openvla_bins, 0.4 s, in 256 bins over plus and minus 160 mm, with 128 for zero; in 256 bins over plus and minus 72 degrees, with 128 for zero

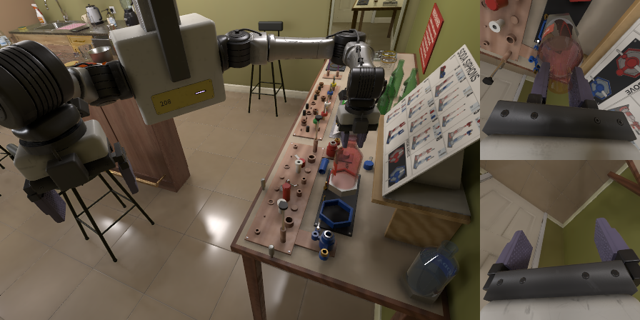R -216 51 388, 10 76 65, 89 -36 27, 94. L 318 -54 737, 10 76 64, 99 0 -16, 30. Base. Camera 751, -10 -76 -65

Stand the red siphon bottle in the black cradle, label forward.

128 128 128 128 128 128 255 158 105 190 128 130 131 71 128 128 128
